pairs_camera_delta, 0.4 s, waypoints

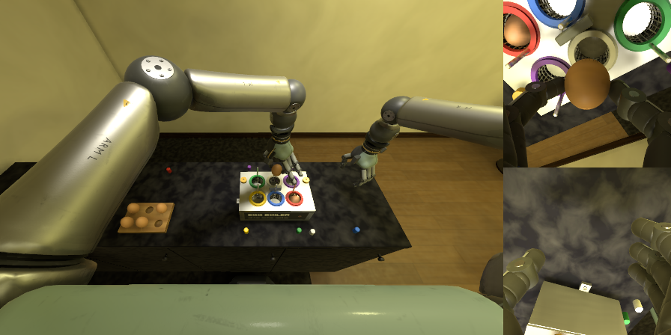R 428 26 720, 2 62 78, 42 71 -57, 77, tips 0 -49 145, 23 46 147, 0 46 147, -23 47 146. L 101 1 662, 4 65 76, -79 -44 42, 36, tips 0 28 145, 23 -87 141, 0 -26 146, -23 -89 140. Base. Head 0 52. Camera 1612, 0 -62 -79

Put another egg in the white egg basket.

R: position x=-2 y=-1 z=+0 rotation rx=+0.0 ry=+0.1 rz=-0.1 grip=+1 thumb thumb_x=+0 thumb_y=-1 thumb_z=+0 index index_x=+0 index_y=+0 index_z=+0 middle middle_x=+0 middle_y=+1 middle_z=+0 ring ring_x=+0 ring_y=+0 ring_z=+0 | L: position x=+0 y=+4 z=+5 rotation rx=+0.2 ry=+0.2 rz=-0.1 grip=-15 thumb thumb_x=+0 thumb_y=-9 thumb_z=-3 index index_x=+0 index_y=-2 index_z=-1 middle middle_x=+0 middle_y=+13 middle_z=-4 ring ring_x=+0 ring_y=-1 ring_z=+0 | base forward=+0 left=+0 turn_left=+0.0 | head pan=-0.1 tilt=+0.0
